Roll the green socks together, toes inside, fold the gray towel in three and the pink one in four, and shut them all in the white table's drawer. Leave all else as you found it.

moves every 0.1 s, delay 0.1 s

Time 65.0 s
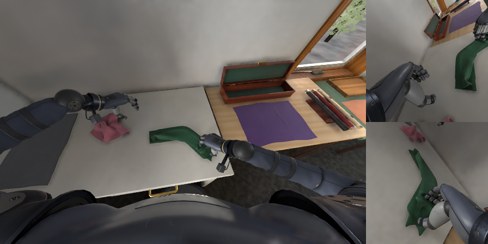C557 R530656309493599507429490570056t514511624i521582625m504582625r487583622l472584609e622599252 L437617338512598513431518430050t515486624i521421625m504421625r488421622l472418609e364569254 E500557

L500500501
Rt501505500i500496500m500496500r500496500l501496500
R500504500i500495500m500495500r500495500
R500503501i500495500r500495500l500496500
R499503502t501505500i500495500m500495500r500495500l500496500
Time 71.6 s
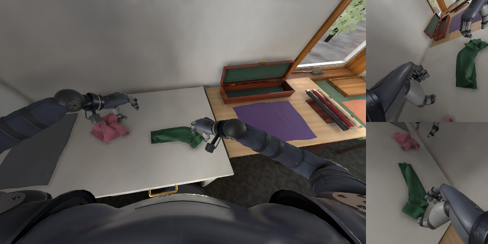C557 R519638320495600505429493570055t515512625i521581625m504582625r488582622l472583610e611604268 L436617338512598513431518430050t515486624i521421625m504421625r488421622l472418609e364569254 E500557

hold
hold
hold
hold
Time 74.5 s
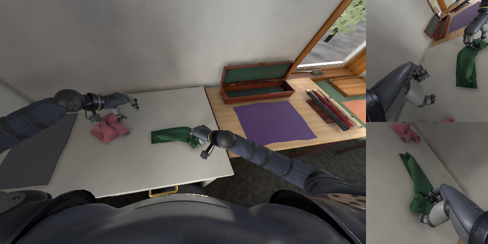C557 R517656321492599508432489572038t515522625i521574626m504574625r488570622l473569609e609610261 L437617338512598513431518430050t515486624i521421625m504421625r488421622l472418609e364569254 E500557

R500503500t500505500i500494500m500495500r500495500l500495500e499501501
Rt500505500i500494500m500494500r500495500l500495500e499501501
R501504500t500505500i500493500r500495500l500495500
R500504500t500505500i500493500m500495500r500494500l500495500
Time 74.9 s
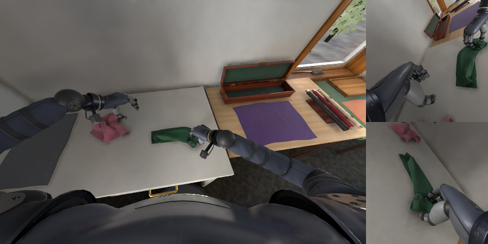C557 R517656321492599508432489572028t516527625i521570626m504570625r488564622l472563609e608610262 L437617338512598513431518430050t515486624i521421625m504421625r488421622l472418609e364569254 E500557

R500504500t499505500i500493500m500495500r500494500l500495500
R501504500t499505500i500492499m500495500r500494500l500495500
R501504500t500506500i500491499m500495500r500494500l500495500
R501504500t500506500i500491499m500495500r500494499l500495500
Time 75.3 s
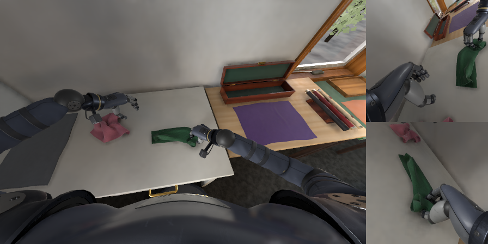C557 R516656322492599508432489572017t515532625i521563626m504564625r488557622l472556609e608611263 L437617338512598513431518430050t515486624i521421625m504421625r488421622l472418609e364569254 E500557

R501504500t500507499i500497499m500495500r500494499l500495500
R501505500t500508499m500495500r500494499l500495500
Rt500504499m500494500r500495500
Rt500505498i500497499m500499499r500501500l500501500
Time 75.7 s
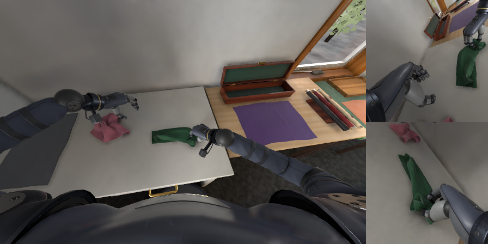C557 R516656323492599508432489572012t515534626i521562626m504561626r487551622l472550609e607611263 L437617338512598513431518430050t515486624i521421625m504421625r488421622l472418609e364569254 E500557

Rt500512496i499493498m500497498r500503500l501506500
R501505499t501519494i499490497m501496498
R501504499t501521493i499488497m501494498
R501495499495501496500
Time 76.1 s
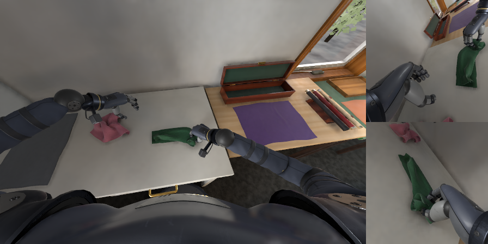C557 R516656322492599508432489572009t515537625i521560625m504561625r487554622l473555609e607611263 L437617338512598513431518430050t515486624i521421625m504421625r488421622l472418609e364569254 E500557

R500482498489500490500
R493476500487495487500
R486476504489489487500
R479481508490483487500
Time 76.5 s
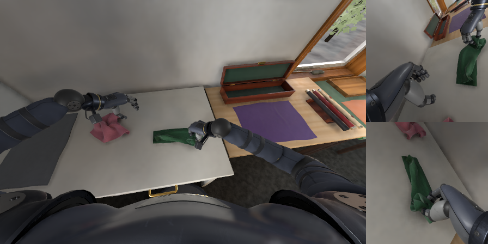C557 R514649322506600494428508569008t515537625i521559626m504560625r487555622l473556609e603610272 L437617338512598513431518430050t515486624i521421625m504421625r488421622l472418609e364569254 E500557

R475486510490479488500
R471494513491477488500
R468502514492477487500t501519493
R466512514494477485500
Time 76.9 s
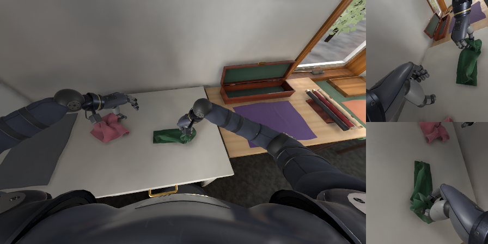C557 R502645327531594486414534538008t516537625i521559626m504560625r487555622l473556609e581604296 L437617338512598513431518430050t515486624i521421625m504421625r488421622l472418609e364569254 E500557

R466522513495478485500
R476519509497485490500
R491508504499494496500
R500501501501499500500
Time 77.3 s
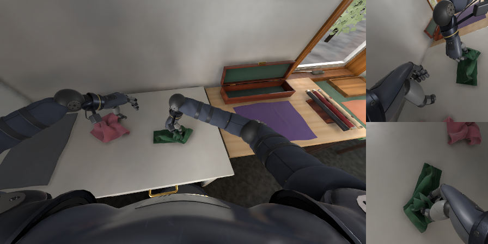C557 R493651331548587490414549516007t517537625i521559626m504559625r487554622l473556609e565601303 L437617338512598513431518430050t515486624i521421625m504421625r488421622l472418609e365569254 E500557

hold
Rr500499499
R499500500500500500500t500516494i500492497m500497499r500501500l499502500
R498499500t499500498i500504499m500508500r500511501l498512502
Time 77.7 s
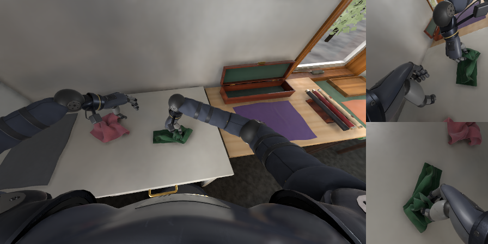C557 R493651331548588491414548516007t517537625i521560626m504559625r487554622l473556609e564601303 L437617338512598513431518430050t515486624i521421625m504421625r488421622l472418609e364569254 E500557

R497498501t498480500i500518500m500520501r500523501l500522501
R497498501t498472500i500523500m500523500r501525500l502520501
R497498500t498473500i500521500m500517500r501516499l501518499
R496498500t499487499i500510499r500510499l500511498
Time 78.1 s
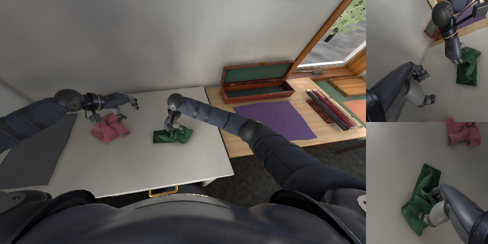C557 R492650331548587491414548516048t515517625i521579626m504580626r488578623l473578611e563601304 L437617338512598513431518430050t515486624i521421625m504421625r488421622l472418609e364569254 E500557

R496497501t500496500i500502500m500502500
R497497501
R497491501501500505500
R498477500503500515500
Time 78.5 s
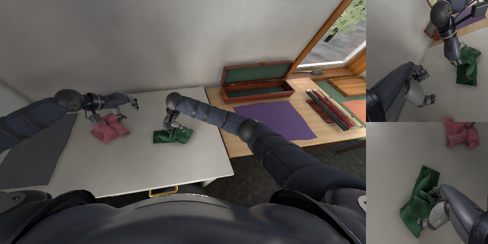C557 R490648331545589491413546516061t515509625i521584626m504584625r487584622l472586609e562600304 L437617338512598513431518430050t515486624i521421625m504421625r488421622l472418609e364569254 E500557

R503472499505502521500
R511480497505506520500
R518490496505509518500
R523495495505510516500
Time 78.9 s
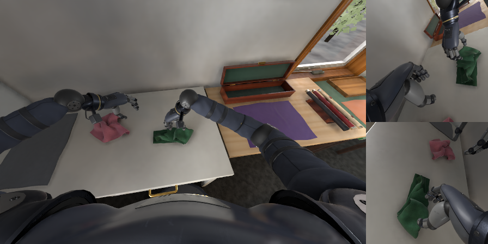C557 R491640331521598496405521524061t515509625i521584626m504584625r487584622l472586609e574603300 L437617338512598513431518430050t515486624i521421625m504421625r488421622l472418609e364569254 E500557

R525496493504510516500
R525496493504510516500
R521497494504508513500
R511499497
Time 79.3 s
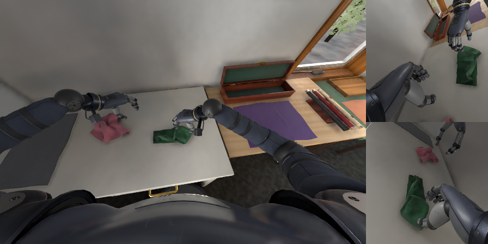C557 R502638328495600502408494539061t515509625i521584626m504584625r487584622l472586609e595608283 L437617338512598513431518430050t515486624i521421625m504421625r488421622l472418609e364569254 E500557

hold
hold
hold
R501500499500501500500
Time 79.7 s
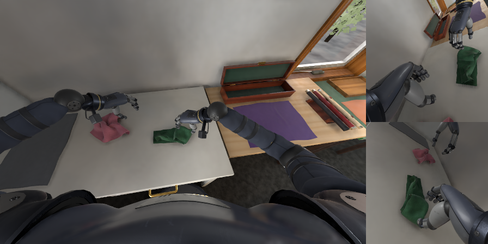C557 R502638328494600503408493540061t515509625i521584626m504584625r487584622l472586609e597608282 L437617338512598513431518430050t515486624i521421625m504421625r488421622l472418609e364569254 E500557

R501501499
R501509499500506501500
R501517499501512501500
R502521498501516502500
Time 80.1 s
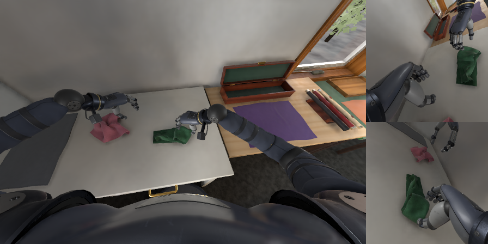C557 R503641328493600503411493546061t515509625i521584626m504584625r487584622l472586609e597609281 L437617338512598513431518430050t515486624i521421625m504421625r488421622l472418609e364569254 E500557

R503521497501516502500
R502521498501512501500
R501521499501507500500
R500522500
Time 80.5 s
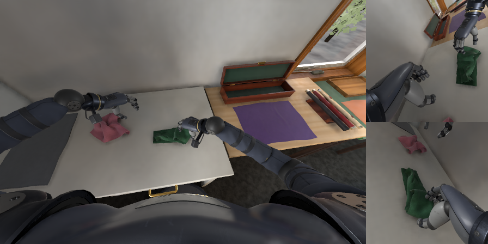C557 R503651328492600506423490563061t515509625i521584626m504584625r487584622l472586609e595616271 L437617338512598513431518430050t515486624i521421625m504421625r488421622l472418609e364569254 E500557

R501521500
R501513499
R501506499500500500500
hold
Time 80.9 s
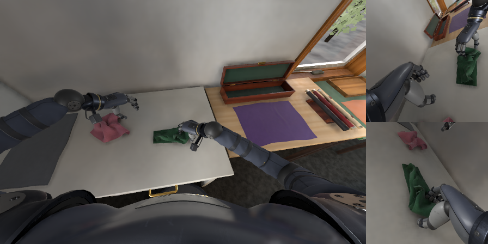C557 R503656328491599507423489563061t515509625i521584626m504584625r487584622l472586609e595617269 L437617338512598513431518430050t515486624i521421625m504421625r488421622l472418609e364569254 E500557

hold
R501504500t500503500i500498500m500497501r500497500l500495500
R500503500t500505500i500496500m500495501r500495500l500494500
R500503501t500505500i500496500m500495500l500494500
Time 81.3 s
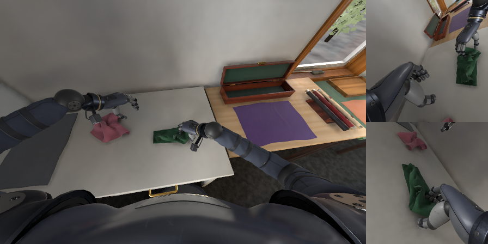C557 R503656328491599507423488563057t515511625i521583626m504583626r487582622l472582609e595617269 L437617338512598513431518430050t515486624i521421625m504421625r488421622l472418609e364569254 E500557

R500503501t500504500i500495500m500495500r500495500l500494500
R500504501t500504500i500495500m500495500r500495500l500494500
R500504501t500504500i500495500m500495500r500494500l500494500
Rt500504500i500495500m500495500r500494500l500494500
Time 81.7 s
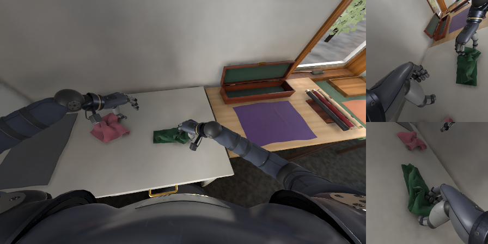C557 R502655329491599507423488563047t515516625i521579626m504578625r487576622l472575609e594617269 L437617338512598513431518430050t515486624i521421625m504421625r488421622l472418609e364569254 E500557

R500504500t500504500i500495500m500495500r500494500l501494500
R500504500t500504500i500495500m500495500r500494500l501495500
R500504500t500505500i500495500m500495500r500494500l500495500
Rt500505500i500494500m500495500r500494500l500495500
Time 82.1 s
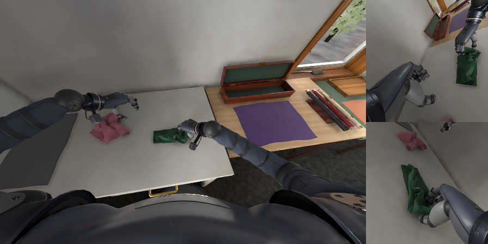C557 R502655329491599507423488563040t515520625i521576626m504575625r487569622l473569609e594617269 L437617338512598513431518430050t515486624i521421625m504421625r488421622l472418609e364569254 E500557

R501504500t500505500i500494500m500495500r500494500l500495500
R500504500t500506500i500494500m500495500r500494500l500495500
Rt500506500i500493500m500495500r500494499l500495500
R501505500t500506500i500493500m500495500r500494499l500495500
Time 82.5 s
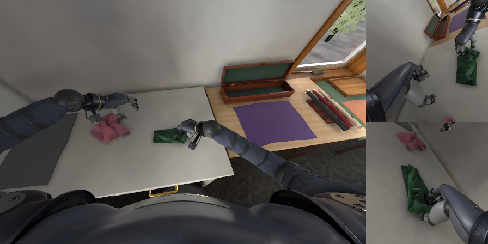C557 R501655329491599507423488563030t515526625i521571626m504570625r487562622l472562609e593618270 L437617338512598513431518430050t515486624i521421625m504421625r488421622l472418609e364569254 E500557

R501505500t499506499i500492499m500495500r500494500l500495500
R501505500t499506499i500492499m500495500r500495500l500495500
R501505500t500506500i500492499m500495500r500495500l500495500
R501505500t500504500m500495500r500494500l500495500
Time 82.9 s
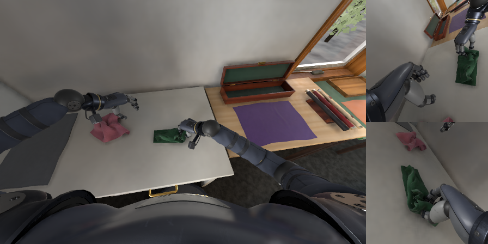C557 R501655330491599507423488563018t515533624i521565626m504565625r487555622l472556609e593618270 L437617338512598513431518430050t515486624i521421625m504421625r488421622l472418609e364569254 E500557

R501505500t500504500i500499500m500495500r500494500l500495500
Rt500506500m500495500r500494500l501495500
Rm500495500
Rt500507500m500495500
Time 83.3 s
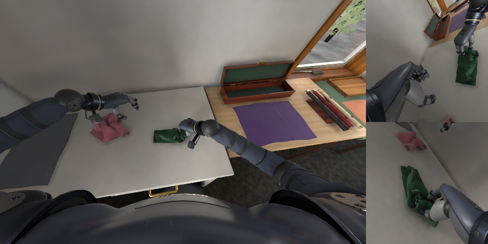C557 R501655330491599507423488563011t515536625i521564626m504560625r487549622l472550609e592618271 L437617338512598513431518430050t515486624i521421625m504421625r488421622l472418609e364569254 E500557

Rt500509499m500494500r501498499
R501505499t500510499m500499500
R501497498496500495500t500510497i500495499m500497499r501506499l500507500
R501486495491500489500t501516494i500490498m500495498r500505500l500506500
